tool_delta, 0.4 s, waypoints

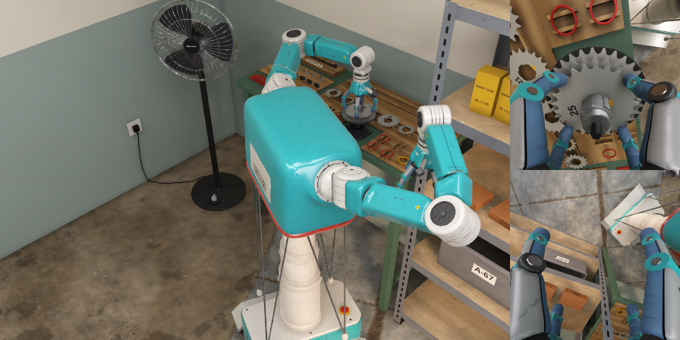R 395 1003 1113, 0 100 0, -31 0 95, 126, tips 0 -73 123, 72 0 123, 0 72 123, -72 0 123. L 322 1156 1726, 0 100 0, -33 0 -94, 87, tips 0 50 123, 51 0 123, 0 -51 123, -52 0 123. Base. Camera 1263, -4 64 77, 100 7 0

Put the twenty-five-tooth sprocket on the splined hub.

R500500500i500500500r500500500 L500500506500500500497t500504500i502500500m500498500r499500500 B500500500
